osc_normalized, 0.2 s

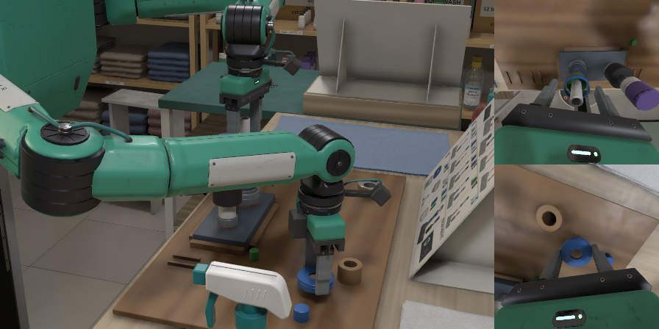R 704 -198 47, -1 0 -100, 47 -88 -1, 57. L 512 47 176, 0 0 -100, -20 -98 0, 72. Base. Camera 859 -1105 619, -26 88 -39, 96 29 1

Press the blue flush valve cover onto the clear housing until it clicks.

[-0.118, 0.154, 0.218, 0.000, 0.000, 0.000, 0.15, 0.063, 0.041, 0.112, 0.001, 0.001, 0.042, -0.31, 0.000, 0.000, 0.000]
